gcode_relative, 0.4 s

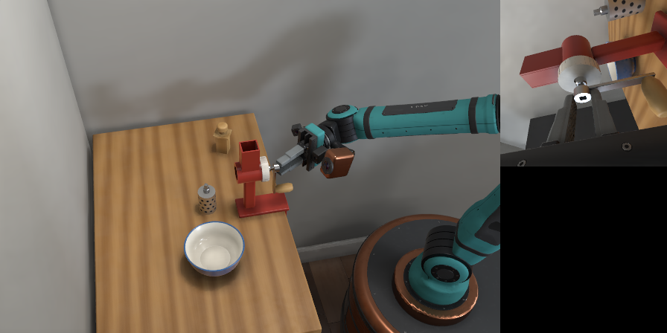R 514 -236 139, 98 21 0, 0 1 -100, 20. Base. Camera 1031 527 1122, -33 -59 -73, -87 49 0

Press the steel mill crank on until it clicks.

G91 G1 X11.3 Y-3.5 Z0.3 A0.0 B0.0 C0.0 S9.1
